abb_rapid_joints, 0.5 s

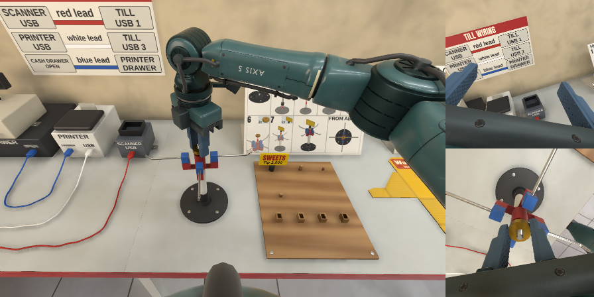R joints 93 2 -87 72 -87 94 119, 480 54 214, 0 0 -100, -76 -65 0, 27. L joints 22 36 45 143 -115 89 -19, 388 362 446, 98 -18 -7, -19 -88 -44, 110. Torso joints 405. Base. Head 0 42. Camera 113 0 540, 74 0 -67, 0 -100 0
T_ROB_R: MoveAbsJ [93.5,2.2,-87.1,72.2,-87.5,93.9,119.5], vmax, fine, tool0;
T_ROB_R: g_MoveTo 26.9;
T_ROB_L: MoveAbsJ [22.2,36.4,44.5,143.2,-115.1,89.3,-18.7], vmax, fine, tool0;
T_ROB_L: g_MoveTo 110.0;
Set_torso [405.2];
Set_base [0.0,0.0,0.0];
Set_head [0.0,42.0];

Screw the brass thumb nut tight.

T_ROB_R: MoveAbsJ [93.5,2.2,-87.0,72.2,-87.5,93.9,119.0], vmax, fine, tool0;
T_ROB_R: g_MoveTo 41.9;
Set_base [0.0,-0.1,0.0];
Set_head [0.2,41.9];
